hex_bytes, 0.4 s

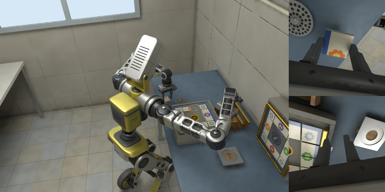R 395 998 1004, 0 100 0, 59 0 -81, 28. L 87 1095 1385, 0 100 0, -91 0 -41, 55. Base. Camera 1161, -5 61 79, 100 8 0

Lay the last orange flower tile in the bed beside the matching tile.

800800800800800800BE49F570A6687FC7F946796A800800800
